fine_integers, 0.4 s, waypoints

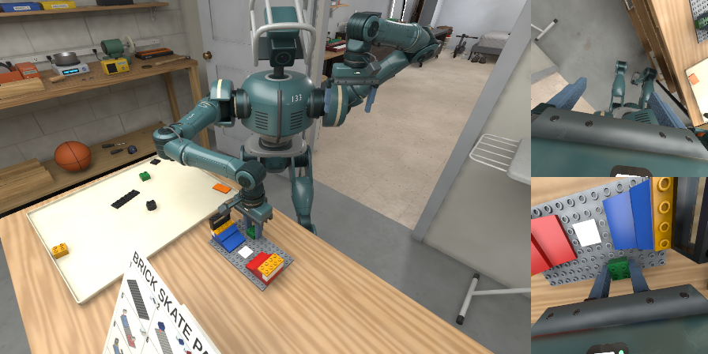R 503 -88 23, 0 -1 -100, -69 -73 0, 32. L 294 192 321, 0 0 -100, 0 -100 0, 110. Base. Camera 1036 -51 626, -80 0 -60, 0 100 0
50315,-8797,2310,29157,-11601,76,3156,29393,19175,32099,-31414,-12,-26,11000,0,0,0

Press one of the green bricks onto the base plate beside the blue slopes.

50284,-8803,1699,29134,-11594,-88,4138,29565,19177,32079,-31414,-14,12,11000,24,11,5
